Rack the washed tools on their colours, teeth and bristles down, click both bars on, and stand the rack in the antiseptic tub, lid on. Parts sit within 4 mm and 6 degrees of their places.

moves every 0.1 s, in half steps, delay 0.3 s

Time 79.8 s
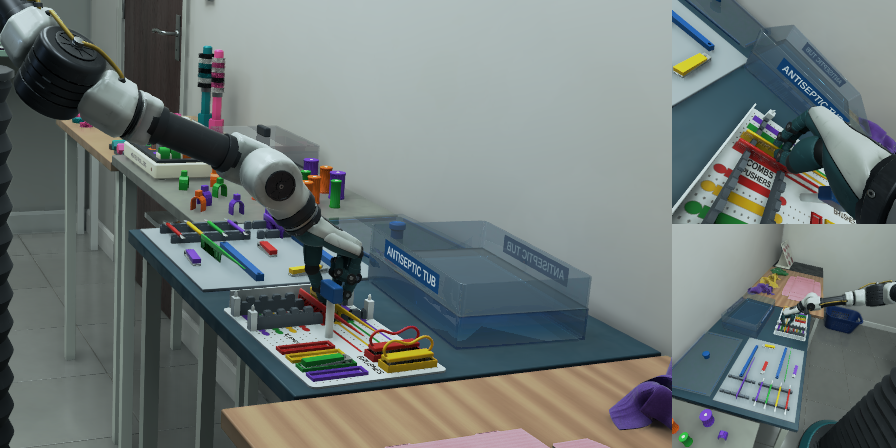C514 R507627648504600505588494547000t516538624i524553626m506553625r490542556l478542551e412546622

Rt500498500i500502500m500502500
R497494503t500497500i500503500m500503500
R497484503i500504500m500503500
R495472507t500499500m500502500
R481466524500496500500t500501500i500503499m500502500r500499502l500499504
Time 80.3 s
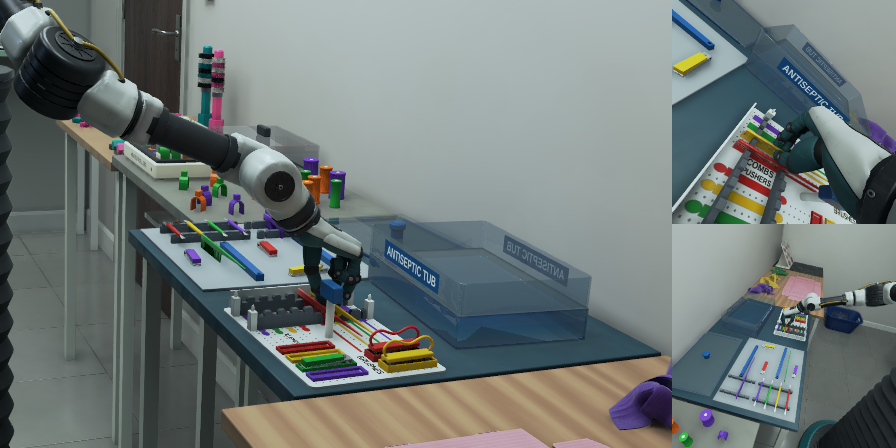C514 R507628648504600505588494547002t516536624i524554626m506554625r490542556l478542551e412546621

R464468548500494503500r500499506l500499503
R442474574500492503500i500501500r500499505l501498506
R429478593498494501500t499500500l501499504
R423482604498496501500r500500502l500500503
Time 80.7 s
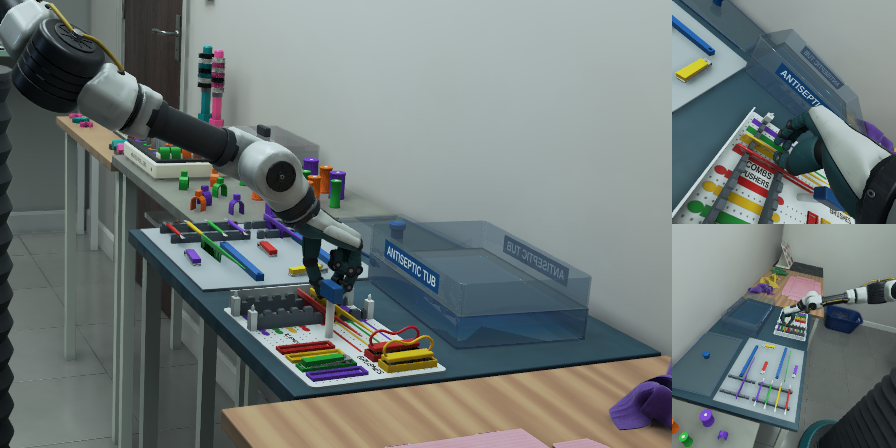C514 R505623651504600505588494548007t516535624i524558625m506558625r490541558l478541553e411541617

R424486603498498501500r500500502l500500502
R424490603500500503500r500500502
R424494603498502501500r500500502
R424494603498504501500r500500502
